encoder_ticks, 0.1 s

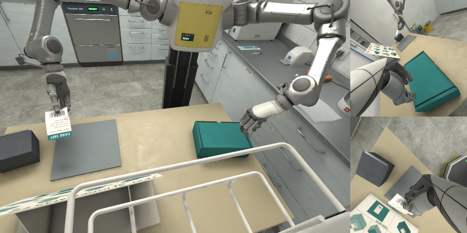R joints 26 106 -61 93 -44 26 -46, 567 -590 161, 91 27 -32, -31 -9 -95, 0, tips 17 44 134, 25 56 135, 6 56 135, -11 51 132. L joints 102 55 -129 86 -7 36 81, 656 152 156, 7 0 -100, -3 100 0, 30, tips 15 -27 135, 25 -73 136, 6 -74 136, -12 -74 132. Torso joints 807. Base. Camera 1089 -269 686, -68 16 -72, 11 99 12
2348,3252,1351,3111,1551,2343,1524,0,17,44,134,25,56,135,6,56,135,-11,51,132,3205,2678,580,3031,1973,2459,2968,30,15,-27,135,25,-73,136,6,-74,136,-12,-74,132,807,0,0,2048

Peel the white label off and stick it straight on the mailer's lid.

2429,3239,1342,3189,1303,2358,1820,0,16,53,131,23,50,133,7,53,134,-11,51,132,3205,2678,580,3031,1973,2459,2968,30,14,-27,135,25,-73,136,6,-74,136,-12,-74,132,807,0,0,2048
